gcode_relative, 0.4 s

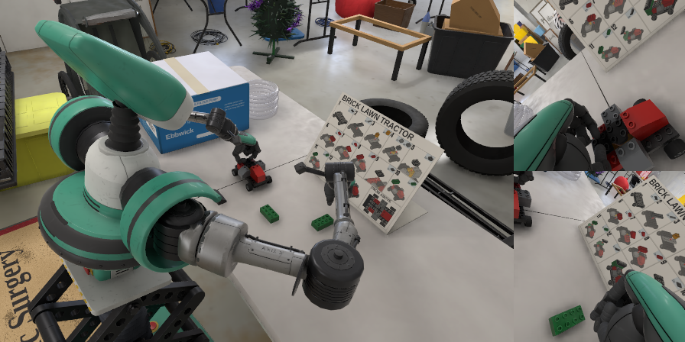R 585 -202 842, 0 -1 -100, 85 52 -1, 0, tips 21 44 80, 17 47 124, 7 44 74, -10 40 66, -22 39 60. L 561 161 795, 1 0 -100, -99 14 -1, 2, tips 18 -34 105, 18 -59 106, 6 -43 74, -10 -40 66, -21 -39 60. Base. Camera -144 -707 1629, 52 60 -62, 76 -65 1

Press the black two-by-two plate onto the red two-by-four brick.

T1 G91 G1 X-0.3 Y0.2 Z-0.2 A0.0 B0.0 C0.0 S0.1
T2 G91 G1 X0.0 Y0.3 Z3.5 A0.0 B0.0 C0.0 S15.7
T2 M100 (thumb) -0.9 9.4 2.5
T2 M100 (index) -2.0 -12.0 1.5
